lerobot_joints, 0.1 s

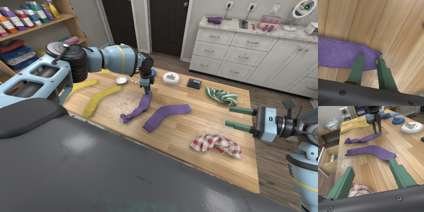R joints 38 28 -7 110 -88 79 -48, 464 -143 1017, 17 92 -34, 98 -18 -2, 68. L joints 106 33 -112 64 99 -68 -52, 597 290 872, 0 0 -100, 99 14 0, 26. Torso joints 471. Base. Head 22 52. Camera 140 28 1383, 57 23 -79, 37 -93 0
{"right_j1.pos": 37.5, "right_j2.pos": 27.6, "right_j3.pos": -7.1, "right_j4.pos": 109.9, "right_j5.pos": -88.2, "right_j6.pos": 79.4, "right_j7.pos": -47.6, "right_grip.pos": 62, "left_j1.pos": 106.0, "left_j2.pos": 32.9, "left_j3.pos": -112.4, "left_j4.pos": 64.4, "left_j5.pos": 99.2, "left_j6.pos": -68.0, "left_j7.pos": -52.1, "left_grip.pos": 23, "t1.pos": 471.0, "forward.pos": 0.0, "left.pos": 0.0, "turn_left.pos": 0.0, "pan.pos": 22.0, "tilt.pos": 52.0}

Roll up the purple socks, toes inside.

{"right_j1.pos": 37.5, "right_j2.pos": 27.6, "right_j3.pos": -7.1, "right_j4.pos": 109.9, "right_j5.pos": -88.2, "right_j6.pos": 79.4, "right_j7.pos": -47.6, "right_grip.pos": 62, "left_j1.pos": 105.2, "left_j2.pos": 32.7, "left_j3.pos": -112.3, "left_j4.pos": 63.9, "left_j5.pos": 98.9, "left_j6.pos": -67.4, "left_j7.pos": -52.2, "left_grip.pos": 23, "t1.pos": 471.0, "forward.pos": 0.0, "left.pos": -0.1, "turn_left.pos": 0.0, "pan.pos": 22.0, "tilt.pos": 52.0}
